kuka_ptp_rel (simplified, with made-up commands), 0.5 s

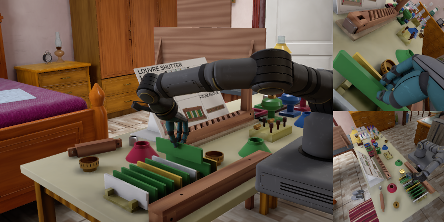R joints -85 68 -73 85 28 84 106, 425 192 104, 1 -4 -100, -5 -100 4, 3, tips 13 31 104, 21 46 105, 6 46 105. Torso joints 519. Base. Camera -262 1007 479, 64 -72 -25, -75 -66 -3

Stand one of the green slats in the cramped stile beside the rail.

PTP_REL {A1 4.12, A2 -10.37, A3 -2.20, A4 9.62, A5 8.26, A6 -18.30, A7 -11.69}
GRIP(0.0)
SET_torso({t1 -0.9})
